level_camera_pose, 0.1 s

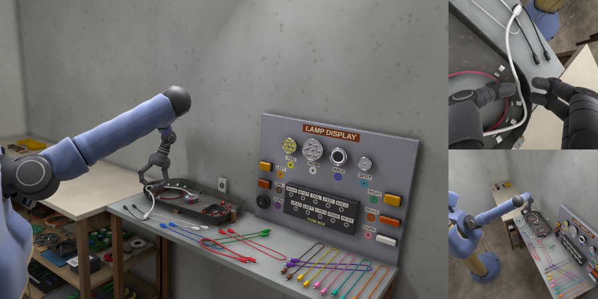R -338 747 1872, -32 92 -24, -94 -35 -7, 26, tips 0 -25 159, 15 24 160, -15 23 160. Base. Camera 832, 1 28 96, 100 -4 0
R415687718468592476406465493026t500500500i500500500m500500500 B500500500

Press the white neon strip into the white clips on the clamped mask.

hold
